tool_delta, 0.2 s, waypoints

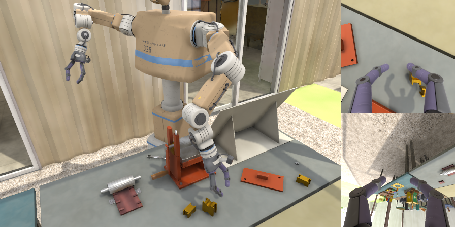R -534 452 1223, -29 85 -45, 89 7 -44, 54, tips 0 -35 146, 0 35 146. L 163 696 665, 35 91 -24, -56 0 -83, 39, tips 0 28 145, 0 -28 146. Base. Camera 788, -2 49 87, 100 5 0

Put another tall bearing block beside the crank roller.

R501500499501500499501t500500500i500501500 L500499499499500499501t500500500i500500500 B506503462
